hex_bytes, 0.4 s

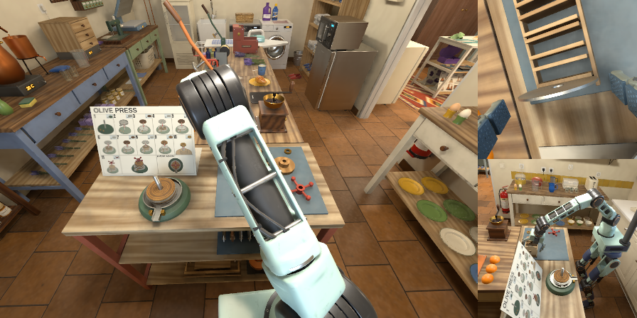R -76 554 655, 23 94 27, 3 27 -96, 122. Base. Camera 657, 0 70 72, 100 0 0

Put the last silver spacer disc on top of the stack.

79F8089988178068071E1800800800
